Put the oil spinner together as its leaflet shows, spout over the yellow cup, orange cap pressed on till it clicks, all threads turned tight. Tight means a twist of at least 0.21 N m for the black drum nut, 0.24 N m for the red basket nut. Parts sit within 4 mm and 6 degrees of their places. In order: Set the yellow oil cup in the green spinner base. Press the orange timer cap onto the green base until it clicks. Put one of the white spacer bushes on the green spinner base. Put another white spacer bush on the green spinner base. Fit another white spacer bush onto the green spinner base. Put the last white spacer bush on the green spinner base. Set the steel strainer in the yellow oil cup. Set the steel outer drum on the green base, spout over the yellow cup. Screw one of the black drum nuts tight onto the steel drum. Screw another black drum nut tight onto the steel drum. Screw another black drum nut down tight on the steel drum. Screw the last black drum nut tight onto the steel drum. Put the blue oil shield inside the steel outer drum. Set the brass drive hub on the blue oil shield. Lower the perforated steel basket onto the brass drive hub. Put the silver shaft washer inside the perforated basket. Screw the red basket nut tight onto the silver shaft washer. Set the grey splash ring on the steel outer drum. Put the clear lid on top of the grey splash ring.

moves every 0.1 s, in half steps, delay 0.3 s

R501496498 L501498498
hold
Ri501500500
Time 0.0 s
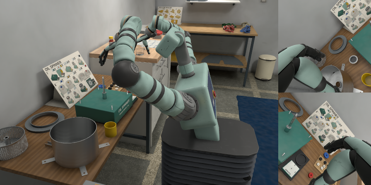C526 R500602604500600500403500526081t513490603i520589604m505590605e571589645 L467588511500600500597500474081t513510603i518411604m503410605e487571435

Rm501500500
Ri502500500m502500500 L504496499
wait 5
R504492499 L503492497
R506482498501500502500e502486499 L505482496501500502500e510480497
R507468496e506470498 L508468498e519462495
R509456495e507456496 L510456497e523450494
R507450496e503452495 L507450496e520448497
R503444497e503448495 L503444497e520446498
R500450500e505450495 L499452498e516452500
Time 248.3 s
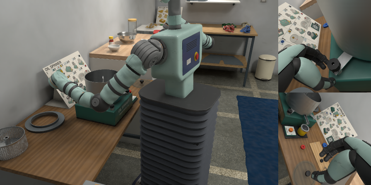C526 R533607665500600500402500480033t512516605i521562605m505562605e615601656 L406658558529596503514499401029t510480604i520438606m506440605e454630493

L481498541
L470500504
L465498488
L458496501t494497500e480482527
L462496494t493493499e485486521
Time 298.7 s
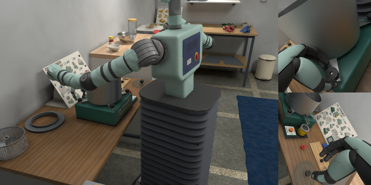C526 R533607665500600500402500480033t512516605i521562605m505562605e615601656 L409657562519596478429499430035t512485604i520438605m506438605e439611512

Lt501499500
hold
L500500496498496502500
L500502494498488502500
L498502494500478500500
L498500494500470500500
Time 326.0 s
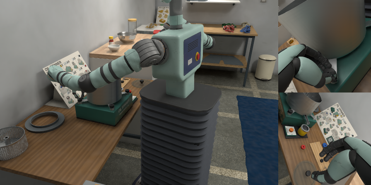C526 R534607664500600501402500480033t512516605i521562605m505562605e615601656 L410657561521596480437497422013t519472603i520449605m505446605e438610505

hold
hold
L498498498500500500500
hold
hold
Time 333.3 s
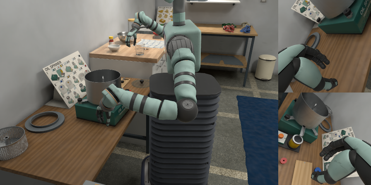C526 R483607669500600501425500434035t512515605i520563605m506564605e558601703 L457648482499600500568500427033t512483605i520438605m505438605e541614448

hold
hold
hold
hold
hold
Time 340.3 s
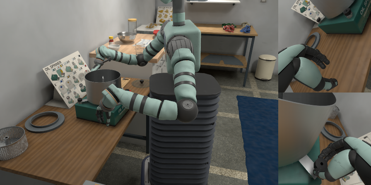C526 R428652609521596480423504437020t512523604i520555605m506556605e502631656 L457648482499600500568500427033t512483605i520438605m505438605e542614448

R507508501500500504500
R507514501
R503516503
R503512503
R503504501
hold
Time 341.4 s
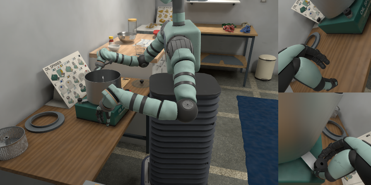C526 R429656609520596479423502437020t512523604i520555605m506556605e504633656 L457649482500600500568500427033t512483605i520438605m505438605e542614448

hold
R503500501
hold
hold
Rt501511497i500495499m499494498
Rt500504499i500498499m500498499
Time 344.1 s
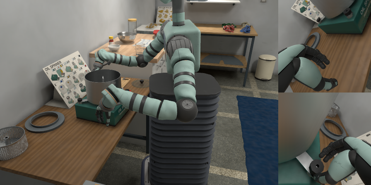C526 R427658608520596480423503437032t507514604i520559605m505560605e502632654 L457648482500600500568500427033t512483605i520438605m505438605e542614448

R518498534t501503500
R478498537t499500500
R468498545t498499500
R474498547m499496499e485488506
R468498511t499499500m500496499
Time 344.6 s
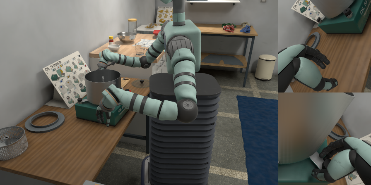C526 R433658608519596479423502437029t515520604i520560605m506562606e507635656 L457649481499600500568501427033t512483605i520438605m505438605e542614448

R465498471i499494499m500499499
R495496465i500498500
R529496476m500501500
R529496469
R519498462t507504500
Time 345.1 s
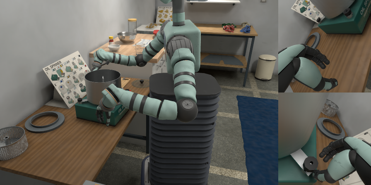C526 R423658610520596479423502437030t511518604i520560605m505560605e500631654 L457648482499600500568500427033t512483605i520438605m505438605e542614448

R535498484t508508500
R548498518t506510499
R518498534t501503500
R478498537t499500500
R470498544500500500500t498498500
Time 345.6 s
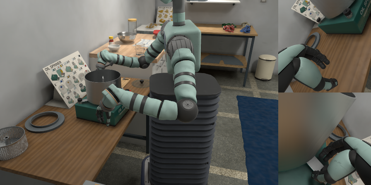C526 R432658605519596480422502437029t514518604i520560605m505560605e505634654 L457649481500600500568500427033t512483605i520438605m505438605e542614448

R475498545m499495499e487488505
R468498511t499499500
R465498471i498494499m500499500
R496496467i499498500
R528496478
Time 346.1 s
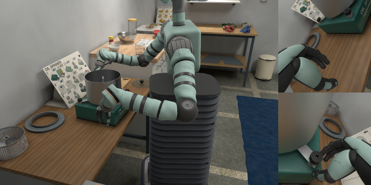C526 R427658614520596479422502437030t513519604i521563606m505560605e504633657 L457649481500600500568500427033t512483605i520438605m505438605e542614448

R529498469i500501500
R519496462t506504500
R535498484t507508500
R547498516t505510500
R517498532t501503500
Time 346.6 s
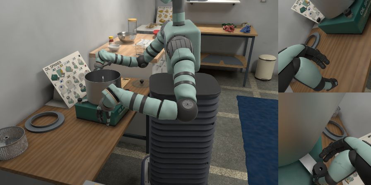C526 R427658606519596480422502437036t509511605i520560605m505560605e503633654 L457648482499600500568500427033t512483605i520438605m505438605e542614448

R481498538t499500500
R470498544t498498500e480486504
R473498545
R468498511i500496500m499497499
R466496473m500499500
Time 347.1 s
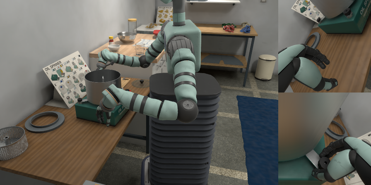C526 R430658610519596479423502437030t514520605i520561605m506564606e506634656 L457648481499600500568500427033t512483605i520438605m505438605e542614448

R496496467i500498500
R529496476
R529498469t503502500
R519498462t506504500
R535498484t508508500
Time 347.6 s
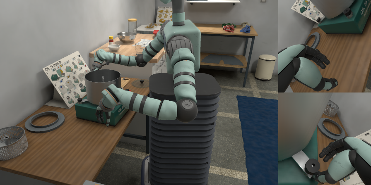C526 R425658609520596480423502437031t508516604i520560605m505560605e501631654 L457649482500600500568500427033t512483605i520438605m505438605e541614448

R548498518t506510499i500501500
R518496534t501503500
R480498536t498500500e486490503
R470498544e481486501
R475498545
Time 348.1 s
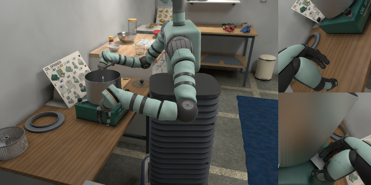C526 R433658607519596480422502437028t515520604i520560605m506560605e507635655 L457649481500600500568500427033t512483605i520438605m505438605e542614448

R468498511i499496500m499496499
R466498473t500499500i499494499m500499499
R496496467i500498500
R527496481m500501500
R528496489t503502500
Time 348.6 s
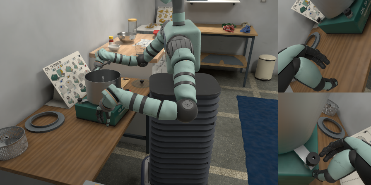C526 R424658612520596479423502437028t513519604i520561606m505560605e503632656 L457648482499600500568500427033t512483605i520438605m505438605e542614448

Rt505503500
Rt506504500
R502498499t506505500
Rt505506500
R503498490t504507499
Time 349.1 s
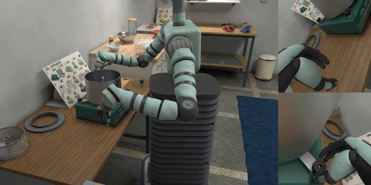C526 R427658608519596480422502437032t510515605i520560606m505560605e503633654 L457648482499600500568500427033t512483605i520438605m505438605e542614448

R503498471t504507499
R517496472t503508499
R541496501t502510499
R539498528t499504499
R501498536t497498500
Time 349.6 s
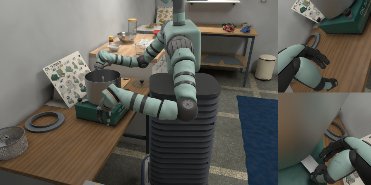C526 R428658605519596480422502437032t515516605i520560606m505560605e503633653 L457648482499600500568500427033t512483605i520438605m505438605e542614448

R474498538
R472498548t498497501e483486507
R471498535m499495499
R465500492i498495499
R475496465i499496499m500499500
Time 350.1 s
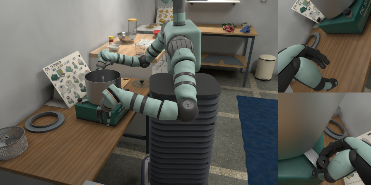C526 R429658611519596479423502437030t514520604i521562606m506563606e506634656 L457648481499600500568500427033t512483605i520438605m505438605e542614448

R510496470i500499499
R531496475
R524496463i500501500
R523498467t507505499
R542498498t507509499
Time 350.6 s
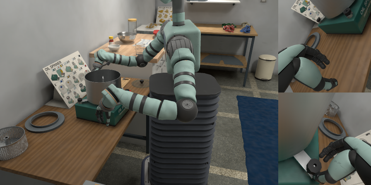C526 R425659610520596480422502437031t509516605i520559605m505560605e501632654 L457648482500600500568500427033t512483605i520438605m505438605e542614448

R538498526t503506499
R501498534t499501500
R475500540e482488503
R472500550e483486507
R472498533t499499500m499495499
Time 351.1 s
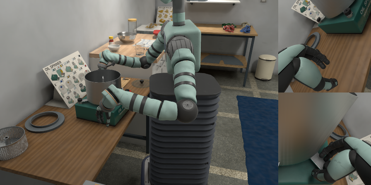C526 R433658607519596480422502437029t515519604i520560605m505562605e508635656 L457649481500600500568500427033t512483605i520438605m505438605e542614448

R464498491i499494499
R473496465i499496500m500499500
R510496470i500499500m500501500
R531496475
R525498464t505503500
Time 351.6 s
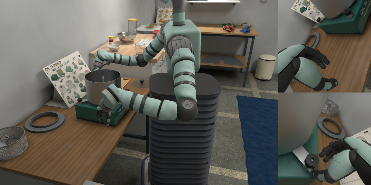C526 R424659611520596479423502437028t513519604i520560605m505559605e502631655 L457648482499600500568500427033t512483605i520438605m505438605e542614448

R524498469t507506500
R542496498t507510500
R538498526t503506500
R501498534t500501500e504500509
R475500540t498499500m500495499
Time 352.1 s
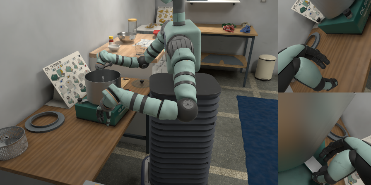C526 R430659605519596480422502437031t513517604i520560605m505560605e504634653 L457648482499600500568500427033t512483605i520438605m505438605e542614448

R474500547m500495499
R472498533t499499500m500494499
R464498491m500498500
R475496465i499496500
R510496470i500499500m500501500
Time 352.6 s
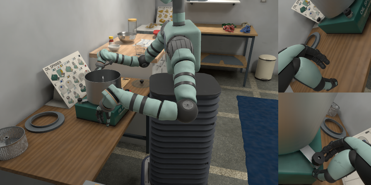C526 R428659613519596479423502437031t513519604i521565606m505561605e505633657 L457649481499600500568500427033t512483605i520438605m505438605e542614448

R531496475
R524498463m500501500
R524498469t507506500
R542496498t507510499
R538498526e533516519
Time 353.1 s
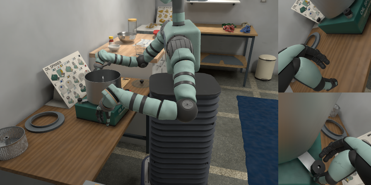C526 R426659608519596480422502437033t507514604i520560605m505560605e503633654 L457648482500600500568500427033t512483605i520438605m505438605e542614448

R501498534t500501500
R475500540t498499500
R474500547m499495499
R474498532t499499500m499494499
R465498492i498495499m500498499
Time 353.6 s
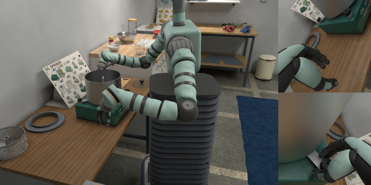C526 R431659609519596479423502437029t514520604i520560605m506564606e507635655 L457649481499600500568501427033t512483605i520438605m505438605e542614448

R473496465i498496499
R510496470i499499500m500501500
R531498475
R524498463
R524498469t506506500i501500500
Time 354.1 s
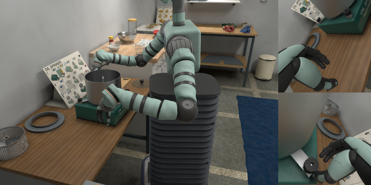C526 R424659610520596480423502437031t510516604i519560605m505559605e500631654 L457648482500600500568500427033t512483605i520438605m505438605e542614448

R544496497t506510500e533520506
R538496526
R501498534t500501500
R475502540t499499500
R474500547m500495499
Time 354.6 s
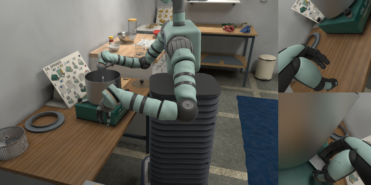C526 R432659606519596480422502437029t514519604i520560605m505562605e506635654 L457649481500600500568500427033t512483605i520438605m505438605e542614448

R472498533t499499500m500494499
R465498492i498495500m500498500
R475496465i499496500
R510496470i499499500m500501500
R531496486m500501500
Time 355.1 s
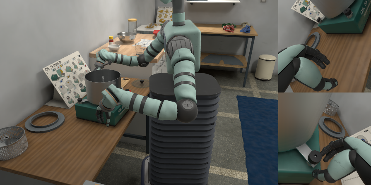C526 R426659614520596479423502437028t513519604i521561605m505559605e504633657 L457648482499600500568500427033t512483605i520438605m505438605e541614448

R523496493t505503500i500501500
Rt506504500
hold
Rt505505500
R501498497t505506500
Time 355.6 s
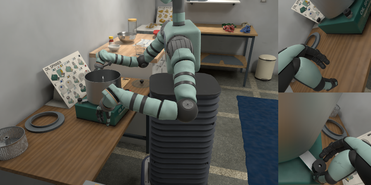C526 R427659609519596480422502437032t510516605i520560605m505560605e503633654 L457648482499600500568500427033t512483605i520438605m505438605e542614448

R502498482
R505496464t504507499
R527496481t503510499e516514491
R548496513t501511498
R526496533t498501500
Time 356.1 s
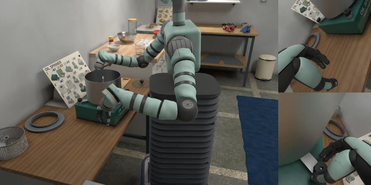C526 R427659606519596480422502437034t513513605i520560605m505560605e503633654 L457648482499600500568500427033t512483605i520438605m505438605e542614448

R486500536t497497500
R472502543m500494499
R476498548t498497500m499494499
R471498518
R463498476i499494499m500499500
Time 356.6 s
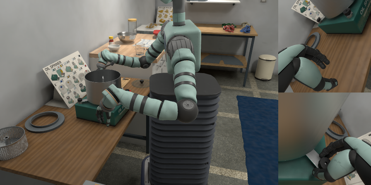C526 R431659609519596479422502437028t514521604i520560605m506564606e507635655 L457648481499600500568501427033t512483605i520438605m505438605e542614448

R488496464m500501500
R524496473i500499500
R529496471
R519498460t509498501i500502500m500503500
R515498483t514499502e506508489
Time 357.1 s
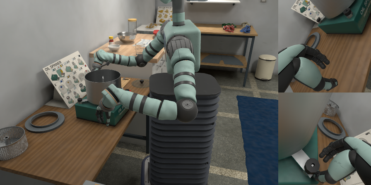C526 R424659609520596480422502437029t508518604i520560605m505559605e501631654 L457649482500600500568500427033t512483605i520438605m505438605e542614448

R517498515t521503502i500502500m500502500e513508506
R511498522500494500500t519506501
R503498512500484500500t508504500
R500498504499476498500t498501500
R500496504499470498500t494500500
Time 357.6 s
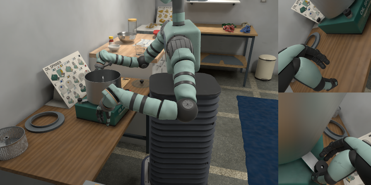C526 R428659608519596480423502437035t511514605i520561605m505562605e504634654 L457648482499600500568500427033t512483605i520438605m505438605e542614448

R499496503499466498500
R502496499499464498500
R504494499499464498500
R502496499499466498500
R500496500500466500500
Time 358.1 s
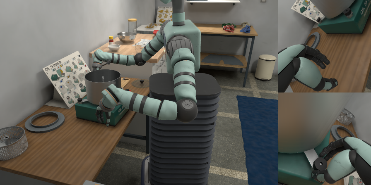C526 R428659609526596486443503418032t513517604i520562605m505562605e498629654 L457648482500600500568500427033t512483605i520438605m505438605e542614448

R502496499500466500500
R503496501500466500500
R503496501500468500500
R502496499500474500500
R502496499500480500500
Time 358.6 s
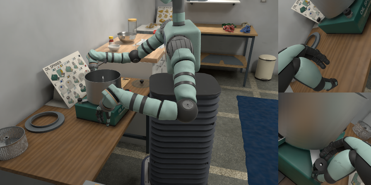C526 R428659609530595495474503404032t513517604i520562605m505562605e490622651 L457649482499600500568500427033t512483605i520438605m505438605e542614448

hold
R503498501501496502500
hold
R503496503500500500500
hold
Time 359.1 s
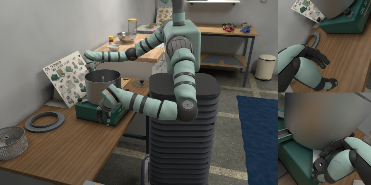C526 R428659609530595500492503400032t513517604i520562605m505562605e485617647 L457649481499600500568500427033t512483605i520438605m505438605e542614448

Rt500501500i500498500m500499500
Rt500505500i500495500m500495500
R501496502i500495500
Rt500504500i500495500m500495500
Rt500499500i500495500m500495500
R503496501i500495500m500495500
Rt500501500i500499500m501500500
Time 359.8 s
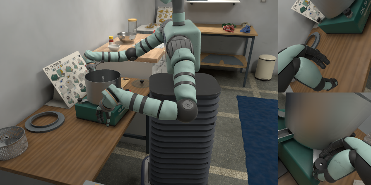C526 R428659609530595501493503400026t513520605i520558605m505559605e485617647 L457649482499600500568500427033t512483605i520438605m505438605e542614448

Rt500510498i499496499m500498499
Rt501519495i499492497m500494497
R503496503500508500500t502525492i498488496m499489495
R503496503500516500500
R503496501500524500500i498487496m499489496
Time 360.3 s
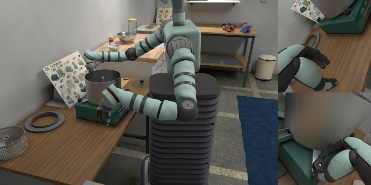C526 R428658609530595501493503400022t513520605i520555606m506555605e485617647 L457649481500600500568500427033t512483605i520438605m505438605e542614448

R503496501500530500500
R501496504500534500500t505523492
R501498504498534501500e528526510
R501498504498534501500t508523492m500489495
R501498502500536500500
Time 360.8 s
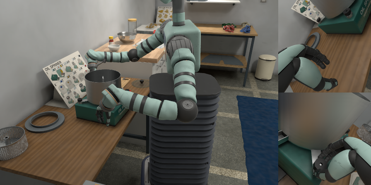C526 R428658609530595497479504402019t510522604i520553605m505554605e489621651 L457648482499600500568500427033t512483605i520438605m505438605e542614448

R501498502500536500500t510523492
R501498504500534500500
R501498504498534501500t512523492m499488495
R501498502498536501500
R503498501500536500500
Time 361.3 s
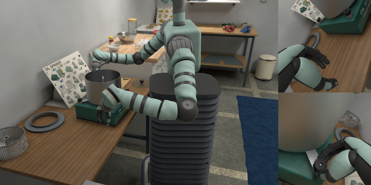C526 R428658609527595487445504416018t507523604i521553605m506555605e497627654 L457648482499600500568500427033t512483605i520438605m505438605e542614448

R503498503500534500500
R503498501500534500500t514523492i497488495e526520494
R503498501500536500500
R503498503498536501500t516523491
R503498503500534500500
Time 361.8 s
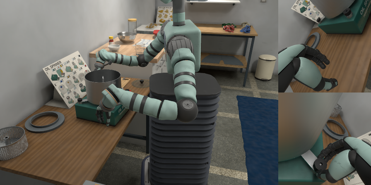C526 R428658609521595479422504438018t507523604i521553605m506555605e504632656 L457648482499600500568500427033t512483605i520438605m505438605e541614448

R501498504500528500500
R500498506500520500500t509523492m499486494
R500496506500512500500
R500496506500506500500
hold
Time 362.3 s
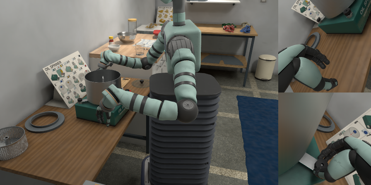C526 R429658609514595474407504462018t514523604i520552605m506556605e510637654 L457649481499600500568501427033t512483605i520438605m505438605e541614448

hold
R501498504500500500500
hold
hold
hold
R500496504502494499500t506516495i498493498m499489496
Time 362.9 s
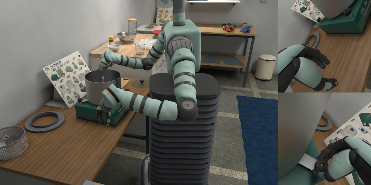C526 R429658609512595472405503469019t514523604i520552605m506556605e511638654 L457649481499600500568500427033t512483605i520438605m505438605e541614448

R498498505502484499500t502505499i500498499m499497499
R499496509500474500500t494496500i501502500m500501500
R499496509500466500500t494496500i500503500m500503500
R499498507500464500500t494496500i500503500m501503500
R499498503500464500500t496497500i500502500m501503500
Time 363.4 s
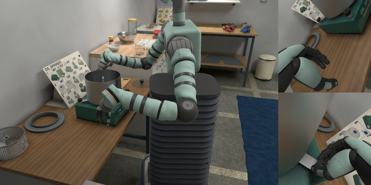C526 R428658609515595474408503460016t520524604i520551605m506555605e509637655 L457649481499600500568501427033t512483605i520438605m505438605e541614448

R500496500500462500500t498494500i500506500m500505500
R500496500500462500500t498495500i499507500
R502496499500464500500t499498500m499502500
R502496499500464500500
R500498500500464500500
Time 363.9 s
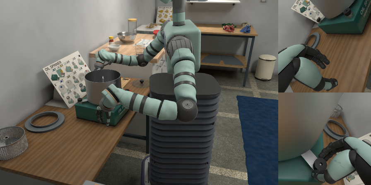C526 R428658609523595481427503432030t514517604i521558605m506561605e503631656 L457649482500600500568500427033t512483605i520438605m505438605e541614448

R500498500500466500500t500503500i500498500m500497500
R503496501500474500500t500505500i500496500m500495500
R503496501500482500500m500495500
Rt500504500i500496500m500495500
R503496501500498500500t500499500i500497500m500495500
